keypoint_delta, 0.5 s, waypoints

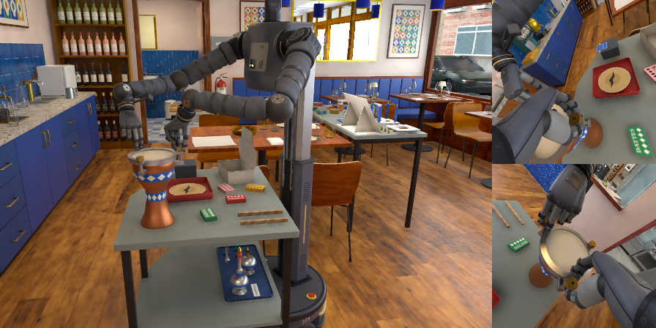R -426 370 1431, 0 100 0, 49 0 -87, 21, tips 15 28 124, 23 64 125, 6 64 125, -10 42 58, -22 41 53. L -250 371 1396, 0 100 -1, 69 -1 -72, 18, tips 17 -31 123, 24 -63 124, 5 -64 124, -10 -40 62, -21 -40 56. Base. Camera 666, 0 30 95, 100 0 0

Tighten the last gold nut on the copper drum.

R500500500507501487493500512t500505499i500498499m500499500r500500500l500500500 L499499500492500488505499513t499503500i500496500m501496500r500500502l500500501 B500500500
